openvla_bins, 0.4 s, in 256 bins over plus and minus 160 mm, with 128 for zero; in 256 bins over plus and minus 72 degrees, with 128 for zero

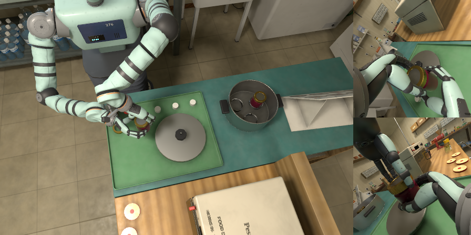R -141 29 988, 93 -16 32, 28 89 -36, 50, tips 11 7 104, 17 69 105, 3 70 106. L -141 13 947, -2 36 93, -98 -18 5, 66, tips 13 0 105, 18 -78 106, 3 -79 106. Base. Camera 1085, 3 -39 -92

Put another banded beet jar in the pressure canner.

128 128 128 128 128 128 111 129 128 128 128 128 128 128 128 128 128 128 128 128 127 127 202 128 127 128 127 130 128 129 130 128 128 128 128
